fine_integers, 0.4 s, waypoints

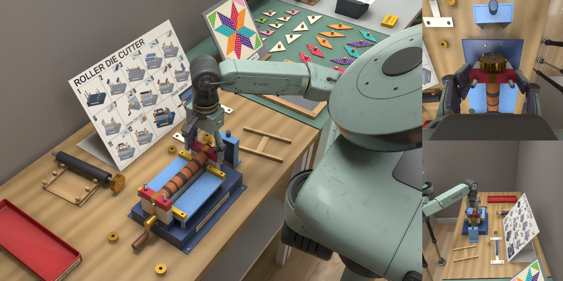R 591 -121 140, 0 -1 -100, -100 0 0, 83. Base. Camera 59 607 1022, 42 -60 -68, -81 -58 1
59127,-12146,14031,22129,-22240,92,8341,0,0,0

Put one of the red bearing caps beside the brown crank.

59169,-11878,18820,22124,-22249,97,7426,-6,-12,0
